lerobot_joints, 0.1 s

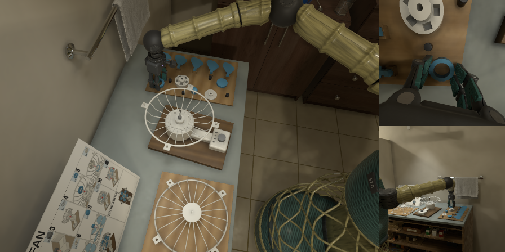R joints 99 38 58 59 -69 -71 -148, 948 -428 31, 0 0 -100, 28 96 0, 54. Torso joints 610. Base. Camera 721 311 939, 5 -50 -86, -99 -16 4
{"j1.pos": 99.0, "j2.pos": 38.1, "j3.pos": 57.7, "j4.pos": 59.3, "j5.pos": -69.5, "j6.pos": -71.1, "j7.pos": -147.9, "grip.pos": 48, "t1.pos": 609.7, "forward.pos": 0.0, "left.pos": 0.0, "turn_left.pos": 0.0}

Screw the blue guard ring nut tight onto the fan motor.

{"j1.pos": 99.4, "j2.pos": 38.2, "j3.pos": 57.7, "j4.pos": 59.4, "j5.pos": -69.3, "j6.pos": -71.4, "j7.pos": -147.9, "grip.pos": 39, "t1.pos": 609.8, "forward.pos": 0.1, "left.pos": 0.0, "turn_left.pos": 0.0}
